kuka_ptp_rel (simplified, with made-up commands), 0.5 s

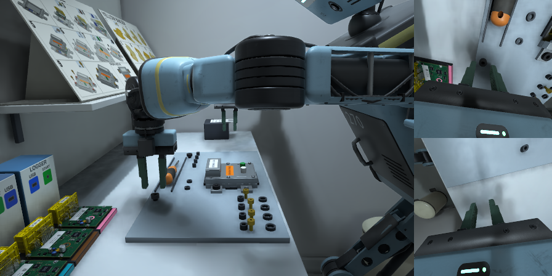R joints 117 64 -82 117 -89 95 -38, 453 -312 94, 1 0 -100, 100 2 1, 28. L joints 125 19 -100 66 97 -84 -44, 629 135 57, 0 0 -100, -100 -1 0, 32. Torso joints 363. Base. Camera 451 759 308, 8 -97 -23, -100 -7 -4

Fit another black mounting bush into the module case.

L: PTP_REL {A1 -2.14, A2 -0.22, A3 -0.25, A4 -0.33, A5 -1.40, A6 1.69, A7 0.05}
